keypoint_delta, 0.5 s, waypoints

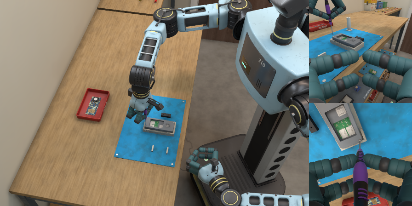R -49 1055 766, -3 100 0, -55 -1 -84, 3, tips 18 -10 107, 19 9 107, -19 5 109, -19 -4 109. L 148 1059 616, -42 12 90, 91 0 42, 3, tips 19 10 109, 19 -10 109, -19 -10 109, -19 10 109. Base. Camera 1135, 0 79 62, 100 0 0

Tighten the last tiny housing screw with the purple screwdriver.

R501504499496501498501501505t499510493i509485486m500482484r500518483 L500500500496500498504500502t500500499i500500500m500500500r500499500
